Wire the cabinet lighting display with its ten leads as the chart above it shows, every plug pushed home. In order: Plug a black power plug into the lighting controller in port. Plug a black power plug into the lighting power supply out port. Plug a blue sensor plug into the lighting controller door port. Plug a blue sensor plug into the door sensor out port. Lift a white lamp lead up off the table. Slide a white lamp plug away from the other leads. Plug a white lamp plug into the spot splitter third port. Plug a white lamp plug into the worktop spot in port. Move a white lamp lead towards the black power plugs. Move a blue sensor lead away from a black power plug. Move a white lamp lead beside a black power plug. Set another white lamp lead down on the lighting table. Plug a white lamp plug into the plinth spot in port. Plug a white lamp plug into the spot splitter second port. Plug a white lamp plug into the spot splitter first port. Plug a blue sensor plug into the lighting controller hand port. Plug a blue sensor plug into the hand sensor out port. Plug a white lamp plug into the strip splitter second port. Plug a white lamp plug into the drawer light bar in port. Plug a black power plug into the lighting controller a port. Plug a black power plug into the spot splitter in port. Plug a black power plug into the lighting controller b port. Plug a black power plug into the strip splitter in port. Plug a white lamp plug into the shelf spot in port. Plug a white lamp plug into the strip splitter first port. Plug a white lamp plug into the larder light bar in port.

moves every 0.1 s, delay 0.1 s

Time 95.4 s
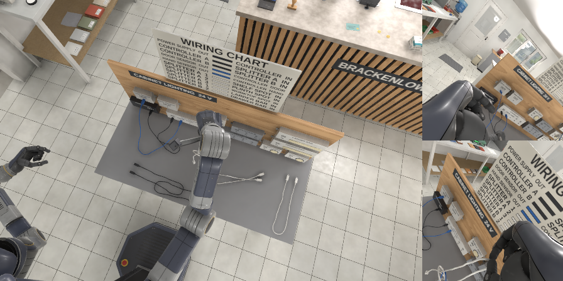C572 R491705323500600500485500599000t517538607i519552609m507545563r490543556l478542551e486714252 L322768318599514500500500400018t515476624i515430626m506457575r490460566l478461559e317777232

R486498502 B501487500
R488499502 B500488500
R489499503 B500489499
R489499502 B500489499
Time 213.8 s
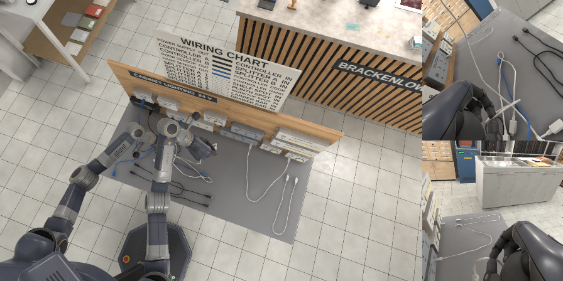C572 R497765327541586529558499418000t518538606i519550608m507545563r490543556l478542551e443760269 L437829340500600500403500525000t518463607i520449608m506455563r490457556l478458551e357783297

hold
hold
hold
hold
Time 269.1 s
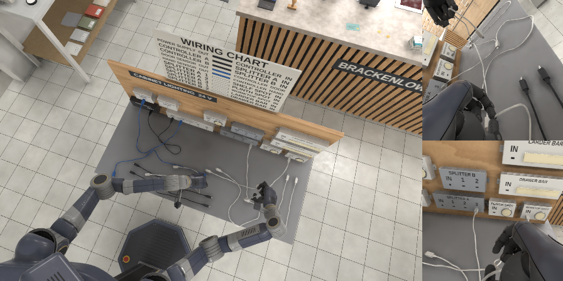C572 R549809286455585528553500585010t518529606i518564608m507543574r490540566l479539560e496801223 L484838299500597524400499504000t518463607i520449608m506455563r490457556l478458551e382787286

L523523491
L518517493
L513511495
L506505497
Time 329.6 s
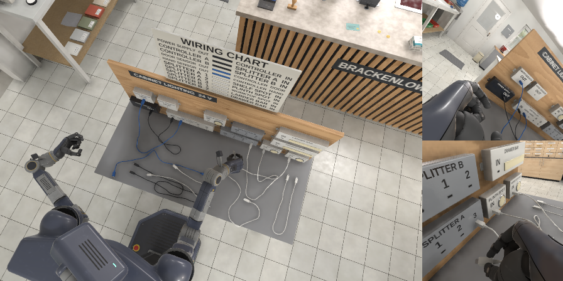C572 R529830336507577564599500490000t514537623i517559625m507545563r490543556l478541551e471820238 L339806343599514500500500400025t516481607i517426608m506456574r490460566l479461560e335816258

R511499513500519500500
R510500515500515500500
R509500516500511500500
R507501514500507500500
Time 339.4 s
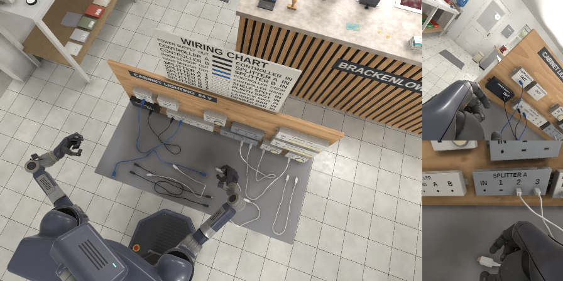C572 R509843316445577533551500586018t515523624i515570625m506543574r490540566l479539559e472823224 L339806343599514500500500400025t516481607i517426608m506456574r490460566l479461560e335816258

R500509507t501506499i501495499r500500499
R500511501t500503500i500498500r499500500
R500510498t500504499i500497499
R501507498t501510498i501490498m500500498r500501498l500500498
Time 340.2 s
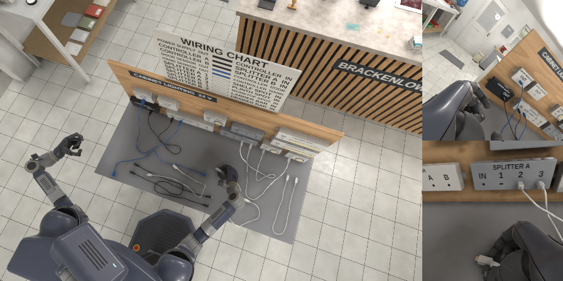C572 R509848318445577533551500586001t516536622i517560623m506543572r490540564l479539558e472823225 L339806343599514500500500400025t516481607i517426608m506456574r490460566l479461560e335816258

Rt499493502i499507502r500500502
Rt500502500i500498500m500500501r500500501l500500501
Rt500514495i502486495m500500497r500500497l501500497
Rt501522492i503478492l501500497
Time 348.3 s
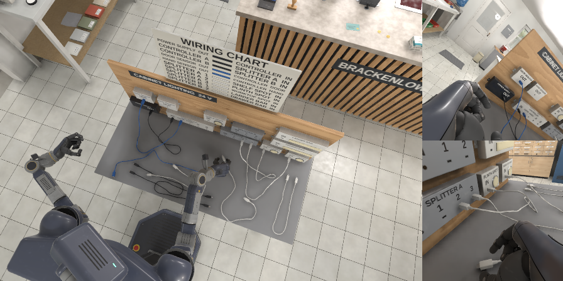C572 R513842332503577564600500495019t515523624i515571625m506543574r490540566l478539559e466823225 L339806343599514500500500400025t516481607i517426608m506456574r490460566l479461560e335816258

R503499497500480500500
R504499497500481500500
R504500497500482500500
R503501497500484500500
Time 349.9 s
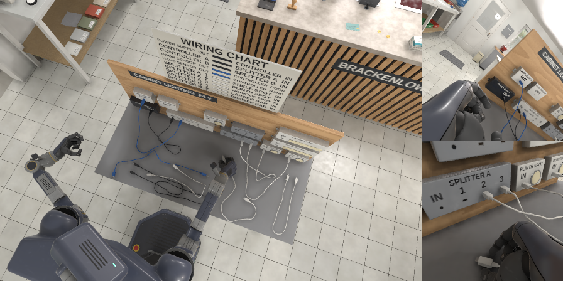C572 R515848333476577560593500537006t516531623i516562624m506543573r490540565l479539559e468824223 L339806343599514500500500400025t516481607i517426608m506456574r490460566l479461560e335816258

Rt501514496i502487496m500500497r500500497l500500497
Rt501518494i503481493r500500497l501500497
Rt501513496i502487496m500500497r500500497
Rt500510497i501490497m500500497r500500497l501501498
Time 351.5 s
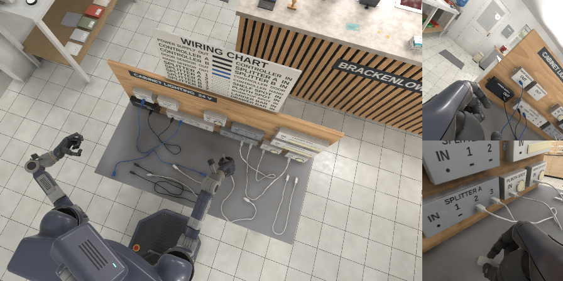C572 R515837333491577564599500515000t516536623i517558624m506545563r490542556l478542551e467823227 L339806343599514500500500400025t516481607i517426608m506456574r490460566l479461560e335816258

R506484510500518500500i503477490
R508489514500518500500
R509493515500518501500
R509495517500518501500
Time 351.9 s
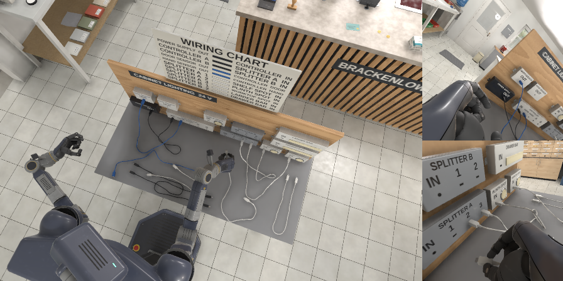C572 R519831338509576564599500487000t515536623i516558625m506545563r489543556l478542551e467820239 L339806343599514500500500400025t516481607i517426608m506456574r490460566l479461560e335816258

R508496518500517500500
R507498518500513499500
R507500517500508500500
R506500514500504500500
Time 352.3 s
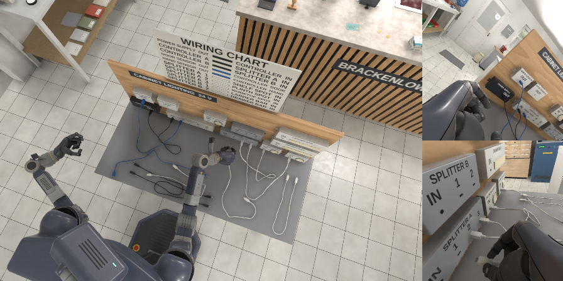C572 R522830347523576560594500465000t515536623i516558625m506545563r489543556l478542551e468813253 L339807344599514500500500400025t516481607i517426608m506456574r490460566l479461560e335816258

R505500510
R503500505
hold
hold
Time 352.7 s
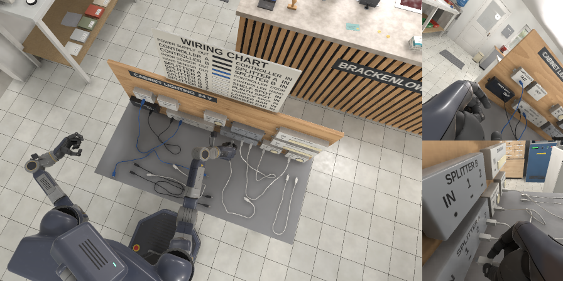C572 R524830351524577560593500463000t515536623i516558625m506545563r489543556l478542551e468811256 L339806343599514500500500400025t516481607i517426608m506456574r490460566l479461560e335816258

R501499502501503500500
R501499505501505500500
R501499506501503500500
R502500503
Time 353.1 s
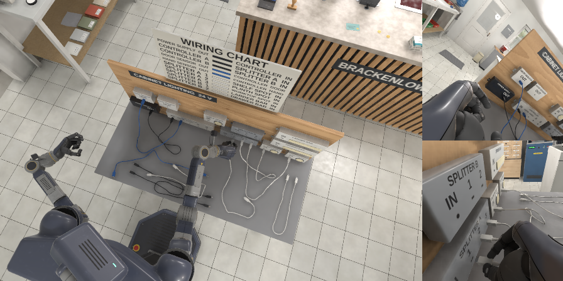C572 R524830353527576559591500459000t515536623i516558625m506545563r489543556l478542551e468809259 L339806343599514500500500400025t516481607i517426608m506456574r490460566l479461560e335816258

R502499501
R502499501
R501500501
R501500502500501500500
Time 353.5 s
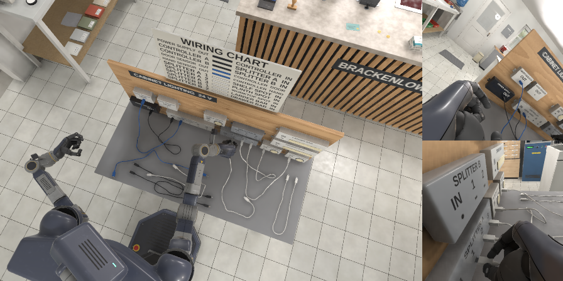C572 R525830354527576560591500459000t515536623i516558625m506545563r489543556l478542551e469808259 L339806343599514500500500400025t516481607i517426608m506456574r490460566l479461560e335816258

R501500503
R501500503500501500500t505522490
R501500503
hold
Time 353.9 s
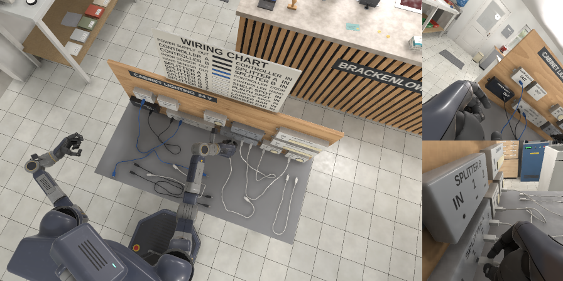C572 R525830354528576559590500457000t514537623i516558625m506545563r489543556l478542551e469807261 L339806343599514500500500400025t516481607i517426608m506456574r490460566l479461560e335816258

R501500502501500500500
hold
hold
R501500504
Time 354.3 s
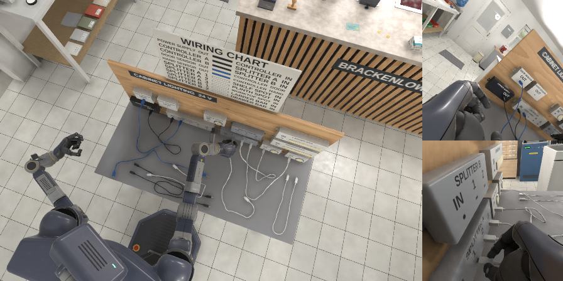C572 R525830354528576559590500457000t514537623i516558625m506545563r489543556l478542551e469807261 L339806343599514500500500400025t516481607i517426608m506456574r490460566l479461560e335816258

R501500505t506522491
R501500506501500500500
R501501507501501500500
hold
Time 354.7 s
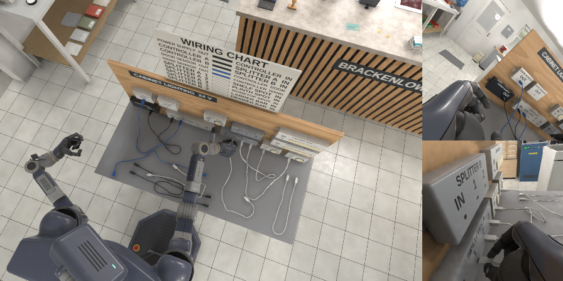C572 R525830355529576559590500456000t514537623i516559625m506545563r489543556l478542551e469806262 L339806343599514500500500400025t516481607i517426608m506456574r490460566l479461560e335816258

hold
hold
Rt508521492
R501499506t508525489i506473486
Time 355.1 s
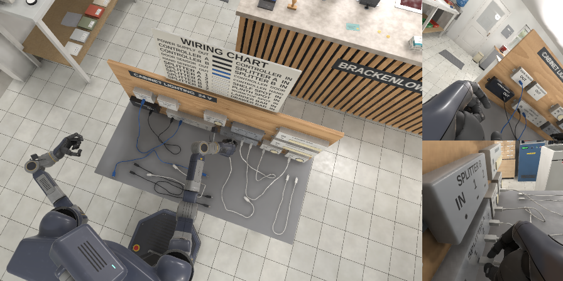C572 R525830355529576558589500455000t514537623i516559625m506545563r489543556l478542551e469806262 L339806343599514500500500400025t516481607i517426608m506456574r490460566l479461560e335816258

Rt508526489i506472486
R501500507500499500500t508526488
R501503507
R501503506
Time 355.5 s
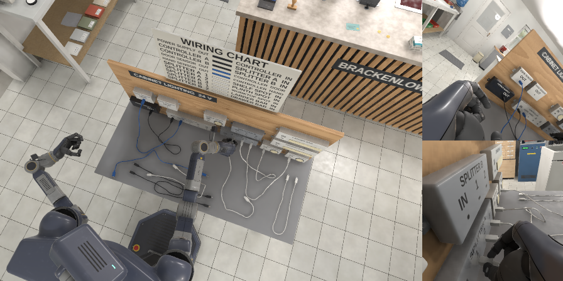C572 R525830356529576558589500455000t515537623i516558625m506545563r489543556l478542551e469805263 L339806343599514500500500400025t516481607i517426608m506456574r490460566l479461560e335816258

R500499506501500500500
hold
R501501507
R501502507
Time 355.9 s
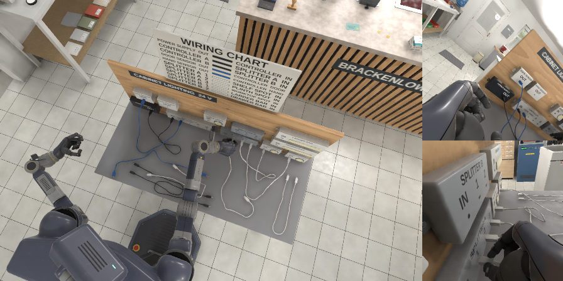C572 R525830356530576557589499454000t515538622i516559625m506545563r489543556l478542551e469805264 L339806343599514500500500400025t516481607i517426608m506456574r490460566l479461560e335816258

R501501507t504526488
R501500508
hold
hold
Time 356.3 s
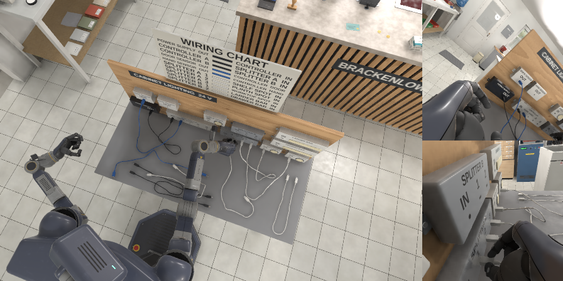C572 R525830356530576557589499454000t513538622i516559625m506545563r489543556l478542551e469804264 L339806343599514500500500400025t516481607i517426608m506456574r490460566l479461560e335816258

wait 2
Lt500500501i499498502
Lt501504508i498492510
Lt502514515i498481516
Lt498524516i499474513
Lt497524509i501481506
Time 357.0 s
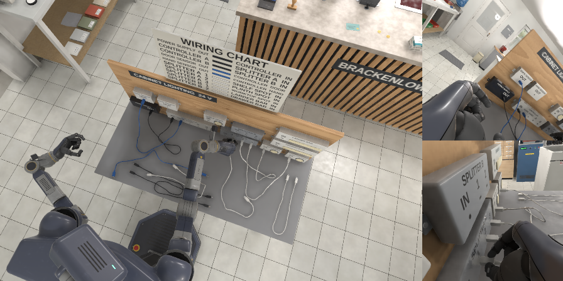C572 R525830356530576557589500454000t513538622i516559625m506545563r489543556l478542551e469804264 L339806343599514500500500400040t518489618i514411622m506456574r490460566l479461560e335816258

Lt498518502
Li501498500
Li500497500
hold
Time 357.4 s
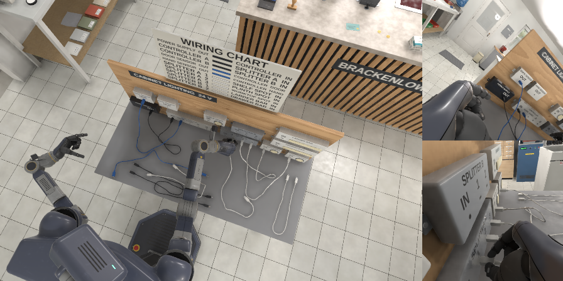C572 R525830356530576557589499454000t513538622i516559625m506545563r489543556l478542551e469804264 L339806343599514500500500400069t515511623i515397624m506456574r490460566l479461560e335816258

Lt500501500
hold
R501501506 L503500501t500492501i500504501
R502501503 L512502501500502503500t500487501i500512501
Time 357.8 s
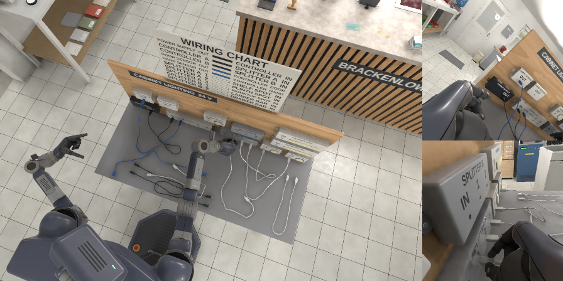C572 R525830356530576557589499454000t513538622i516559625m506545563r489543556l478542551e469804264 L339806343599514500500500400071t515512623i515397625m506456574r490460566l479461560e335816258

R503500500t504519492i504478490 L523504501500504507500t500486501i500512500
R503500499t501507498i501492498 L534506501500506511500i500508499
R502500498t499500500i499501500 L541507501501508513500t500495499i500508499
R502500498t499498500i497502500 L544508500501509514500t500497498i500513500
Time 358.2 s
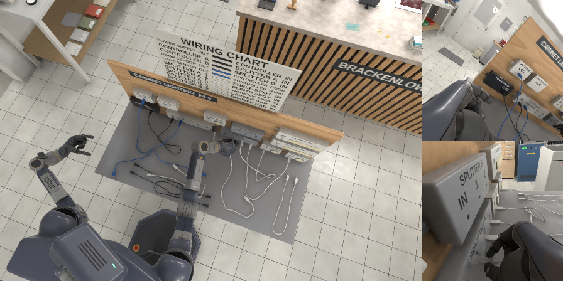C572 R525830355530576558589500455000t513537623i518560625m506545563r489543556l478542551e469806263 L350809343596526493493500400048t515496625i515410625m506456574r490460566l479461560e338818258

R501499496t500501499i499500499 L545508499502509514500t500491499i500513500e504502501
R498493488t500500499i499501500 L546507499503509514500t500489500i500512500
R494486478501499500500t500495500i499506500m500500501r500500501l500500501 L546507499503509513500t500488500i500505500
R493485468503494499500t501489501i499509501m500499505r500500503l501498503 L546508499503509513500t500489500i500505500
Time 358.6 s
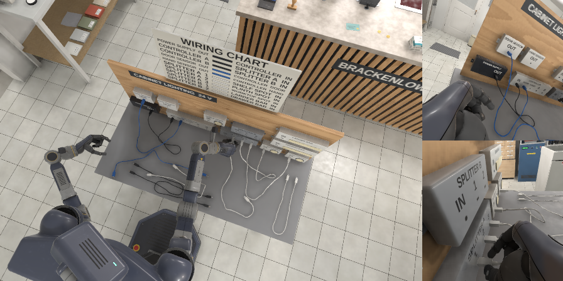C572 R525828353529576558589500455003t513535622i516561625m506545563r489543556l478542551e468809258 L370814344587546481479500402032t515488624i515425625m506456574r490460566l479461560e341819259

R494487463505489498500t502489501m500499504r500499504l501497504 L546508499504509514500t500491500i500504500
R500490462507486498500t502493501m500499507r500498507l500499503 L546508499505509514500t500499500i500505500m500500499r500500499l500500499
R507491462509484498500t501497501r500500504l500500502 L545508499505509513500t500499500i500502500m499500500l501500500e498497511
R511492462509483498500i500501500m500501504r500501504l500500502 L543507499505508512500t500499500i500501500m499500500
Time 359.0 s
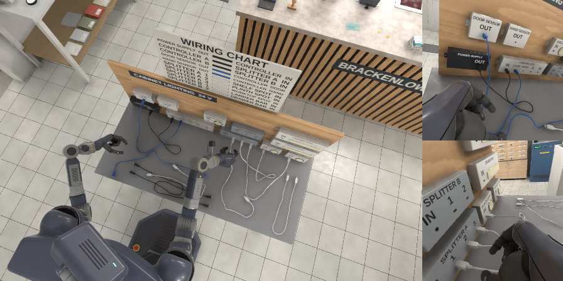C572 R523823337520570569596501472017t514524624i515570626m506543569r490541562l478540555e467821237 L389818343572564473465500406021t515479624i516430625m506456574r490460566l479461559e341818263

R512492463509483498500m500501503r500500502 L538506499505507511500t500493499i500505499m500500499r500500499l500500499
R512492463510483499500m500500502r500500502l501500502 L530505499504506508500t500499500i500501500m501500500r500500501l499500500
R513492463510483499500t501500500m500500502 L522504499503504506500t500496499i500505499m501500499r500500499l500500499
R513492465509484500500m500500502r500499501l501500502 L512502499502502503500t500501500i500497500m500500501r500500501l500500501
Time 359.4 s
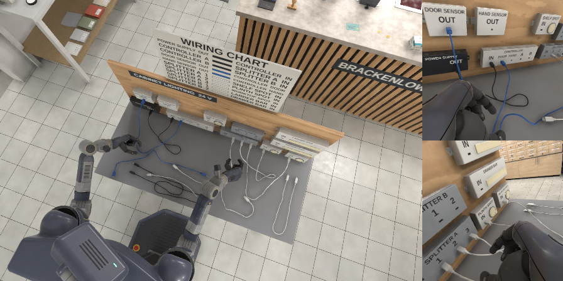C572 R527819322502559581600501497019t514523624i515571626m506544572r490541564l478539557e465824216 L404822343559575470455500411017t515476624i516432625m506456573r490460566l478461559e341817268

R513493467508485501500r500499501
R513494468508485501500 Li499496501
R513494468509485501500l500500501
R513493467509484502500 L500500499
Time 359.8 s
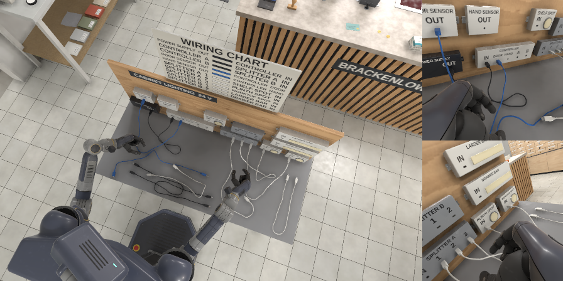C572 R533816307482548586598500520019t515523624i515571626m507544574r490540566l479539559e462824210 L406822343557577470454500411018t515476624i515430625m506456574r490460566l478461560e341817269

R514493466509483503500
R514492466509482503500
R514492467509482504500
R514492467508482504500
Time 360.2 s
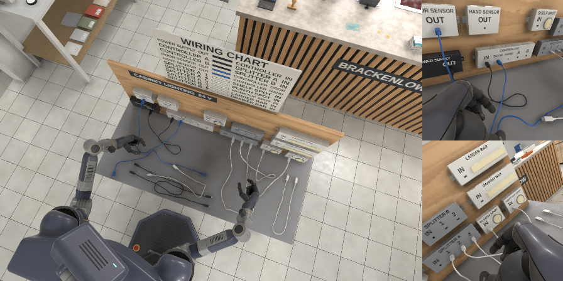C572 R538813292459536584590500543019t515523624i515571626m507544574r490540566l478539559e468824219 L406822343557576470454500411018t515476624i515429626m506456574r490460566l478461560e341817269

R514492466508482505500
R514492466507483505500
R514493467507483506500
R513493470506484506500
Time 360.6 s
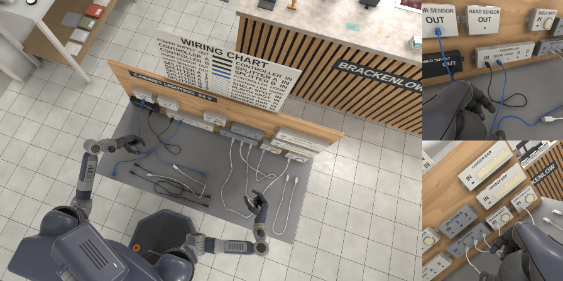C572 R544809277437522575577500564019t515523624i515571626m507544574r490540566l478539559e485820229 L406822343557576470454500411018t515476624i515429626m506456574r490460566l478461560e341817269

R511494475504486505500e537487497
R506496484502490503500e524492492
R502498492
hold
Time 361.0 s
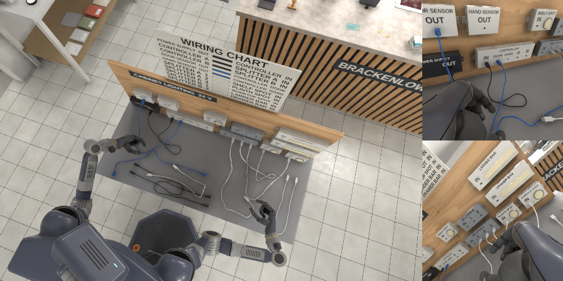C572 R547807268424514564564500577019t515523624i515571626m507544574r490540566l478539559e496816228 L406822343557577471454500411018t515476624i515429626m506456574r490460566l478461560e342817268

hold
hold
hold
hold
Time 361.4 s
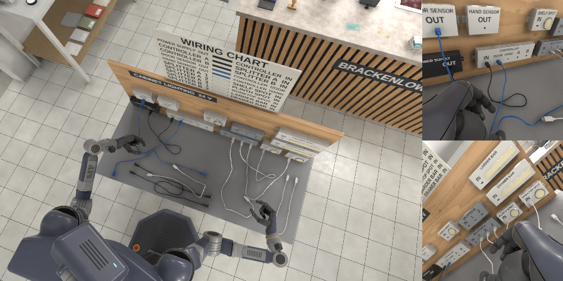C572 R547807268424514563564500577019t515523624i515571626m507544574r490540566l478539559e496816228 L406822343557577470454500411018t515476624i515429626m506456574r490460566l478461560e342817269

R498499500
hold
hold
hold
B500496500
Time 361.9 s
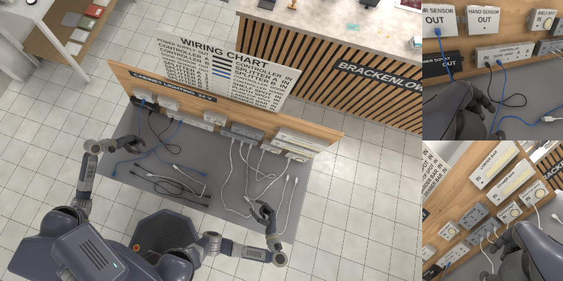C572 R547807268424514563564500577019t515523624i515571626m507544574r490540566l478539559e496816228 L406822343557577470454500411018t515476624i515429626m506456574r490460566l478461560e342817269

B500484500
B501470500
B501458500
B500450500
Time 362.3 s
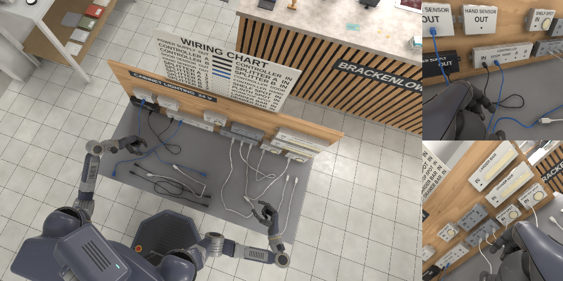C572 R554806266424515563564500577019t515523624i515571626m507544574r490540566l478539559e507816224 L413822341558576470454500411018t515476624i515429626m506456574r490460566l478461560e353817265

B500447500
B501451500
B501460500
B500472500
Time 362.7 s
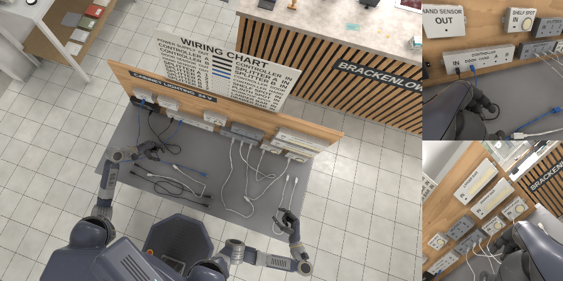C572 R575807258424514563564500577019t515523624i515571626m507544574r490540566l478539559e523816219 L434822333557577471454500411018t515476624i515429626m506456574r490460566l478461560e369817259

B500486500
hold
hold
hold
